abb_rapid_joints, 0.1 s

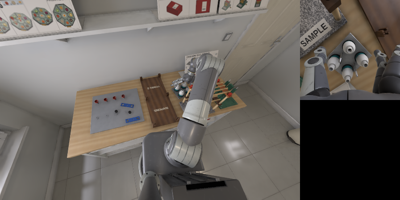R joints 28 62 6 66 -24 77 -107, 639 -248 118, -18 16 -97, 47 88 5, 148, tips 0 -86 179, 30 125 157, 0 86 180, -30 125 157. Torso joints 907. Base. Head -5 57. Camera 10 151 923, 54 -4 -84, -8 -100 0
MoveAbsJ [28.4,62.2,6.4,66.2,-23.9,77.0,-107.5], vmax, fine, tool0;
g_MoveTo 148.2;
Set_thumb [0.0,-85.9,178.6];
Set_index [30.3,124.6,157.2];
Set_middle [0.0,85.6,180.0];
Set_ring [-30.3,124.5,157.1];
Set_torso [907.2];
Set_base [0.0,0.0,0.0];
Set_head [-4.6,57.1];

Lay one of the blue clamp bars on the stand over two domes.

g_MoveTo 151.7;
Set_thumb [0.0,-93.7,175.5];
Set_index [30.3,124.5,157.3];
Set_middle [0.0,90.8,178.4];
Set_ring [-30.3,124.3,157.9];
